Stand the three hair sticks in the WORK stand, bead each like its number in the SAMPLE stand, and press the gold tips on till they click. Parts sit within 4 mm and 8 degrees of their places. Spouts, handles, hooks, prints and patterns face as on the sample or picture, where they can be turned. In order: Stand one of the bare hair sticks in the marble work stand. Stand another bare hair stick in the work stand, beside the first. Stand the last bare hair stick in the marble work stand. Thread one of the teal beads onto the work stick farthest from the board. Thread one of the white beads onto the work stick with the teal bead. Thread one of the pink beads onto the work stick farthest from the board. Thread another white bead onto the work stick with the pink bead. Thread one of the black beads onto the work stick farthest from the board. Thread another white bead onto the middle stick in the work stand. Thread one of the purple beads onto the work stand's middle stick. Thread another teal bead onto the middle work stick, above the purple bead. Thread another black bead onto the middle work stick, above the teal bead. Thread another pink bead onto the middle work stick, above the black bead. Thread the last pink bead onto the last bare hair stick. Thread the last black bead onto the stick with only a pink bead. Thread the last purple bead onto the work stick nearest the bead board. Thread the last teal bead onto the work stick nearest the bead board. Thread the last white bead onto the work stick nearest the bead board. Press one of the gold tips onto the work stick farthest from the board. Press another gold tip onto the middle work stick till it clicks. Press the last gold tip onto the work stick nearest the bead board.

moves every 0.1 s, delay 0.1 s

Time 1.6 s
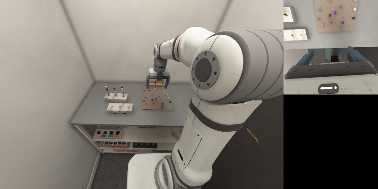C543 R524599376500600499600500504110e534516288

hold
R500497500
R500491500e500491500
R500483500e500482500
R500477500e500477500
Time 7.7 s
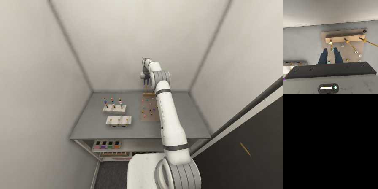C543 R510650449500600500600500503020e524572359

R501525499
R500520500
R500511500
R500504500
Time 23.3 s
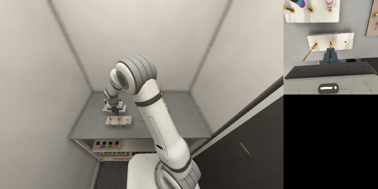C543 R450659364500600500600500503002e496536315

hold
R500500500500500500517
hold
hold
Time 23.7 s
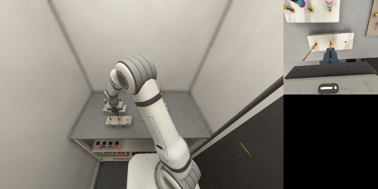C543 R450659364500600500600500503012e495536315

hold
hold
hold
R500491500
R500477500
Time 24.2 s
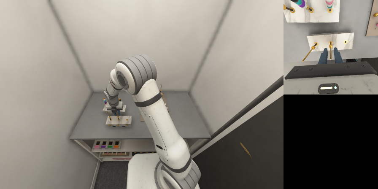C543 R450659364500600500600500503019e496535315

R503466502
R509461507
R520469516
R533483527
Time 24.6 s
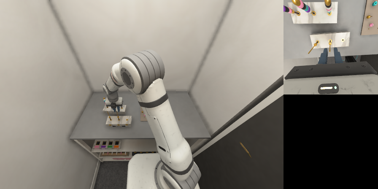C543 R453645367499600500600501503019e503530310

R541495535
R544499538500500499500
R544500537
R544499537
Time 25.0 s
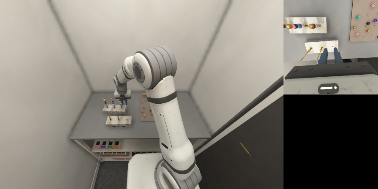C543 R470642381500600500600500503019e510530317

R544499537
R545499537500501500500
R544499537
R544499537
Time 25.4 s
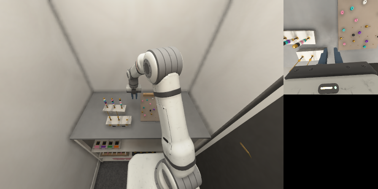C543 R488642397499600500600501503019e517534325

R544500536
R544499537
R544499537
R544499537
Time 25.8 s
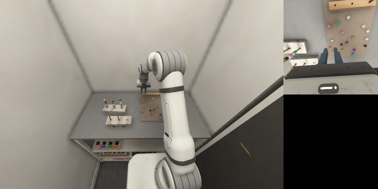C543 R507641413499600500600501503019e525539334

R544499536
R544499536501501499500
R544499537
R544499537
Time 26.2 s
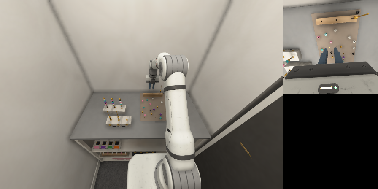C543 R525641429500600500600500502019e533548344

R544500537
R543500536
R537502531
R528505523
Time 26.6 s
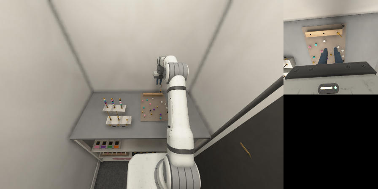C543 R544641444500600500600500502019e541563355

R517506513
R506503505
R501500501
hold
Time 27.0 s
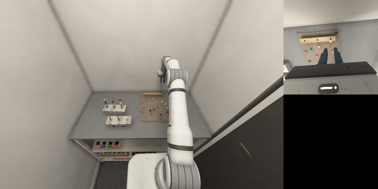C543 R550643449500600500600500502019e544568358

hold
R499509500
R499519500
R499527500
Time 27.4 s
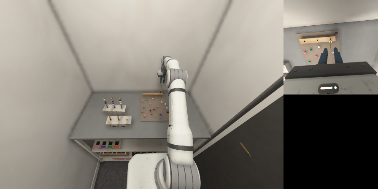C543 R550645450500600500600500502019e544569359

R500528501
R500527500
R500523500
R500513500
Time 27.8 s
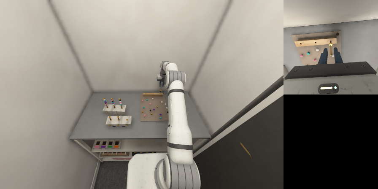C543 R550657450500600500600500502019e544573360

hold
hold
R500499499500500500480
hold
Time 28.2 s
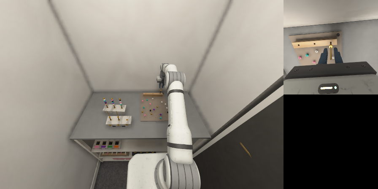C543 R550659450500600500600500502019e544573361

hold
hold
hold
hold
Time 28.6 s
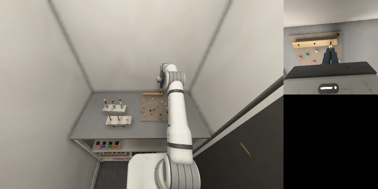C543 R550659450500600500600500502002e544573361

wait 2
R500486500
R500472500
R498461498
R495460494
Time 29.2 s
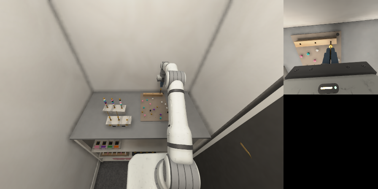C543 R550651450500600500600500502002e543570359

R484469483
R472481471
R463491463
R462497461
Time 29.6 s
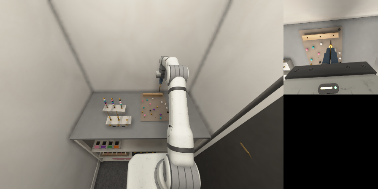C543 R541640441500600501600500502002e538554349

R462500461
R462499461
R461499461
R462499461499499500500
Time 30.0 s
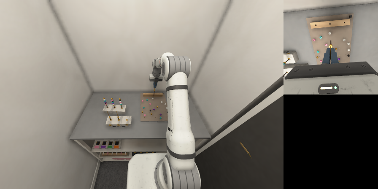C543 R525640424500600501600500502002e531542338

R462500461
R462499461
R462499460
R462499460
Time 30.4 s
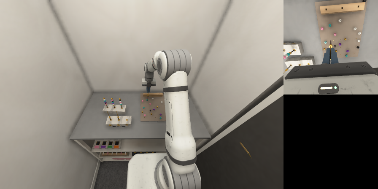C543 R509640407501600500600499503002e524534327

R462499461
R462499461
R461500461
R461500461500499501500
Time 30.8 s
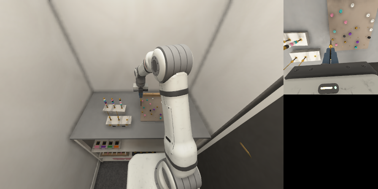C543 R493640390501600500600499503002e518529317

R462499461
R463499461
R464500463
R467502466
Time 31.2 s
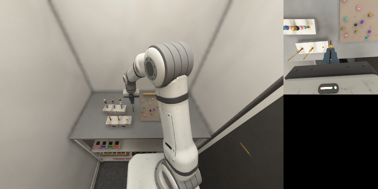C543 R477640374500600501600500503002e513525308

R476506476
R486509485
R493507494
hold
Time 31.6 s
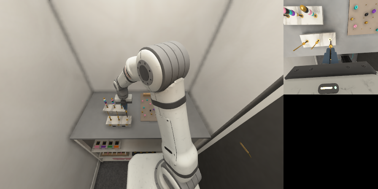C543 R468642365500600500600500503002e510525306

hold
hold
R500508500
R500515500
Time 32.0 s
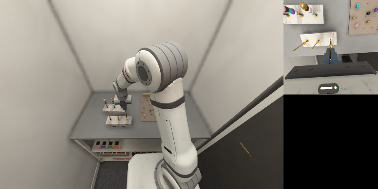C543 R468644365500600500600500503002e510526307

R500515500
R500511501
R500509500
R500509500
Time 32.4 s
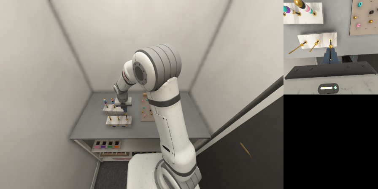C543 R468649365500600500600500503002e508528310

R500513500
R500517500
R500519500
R500518500
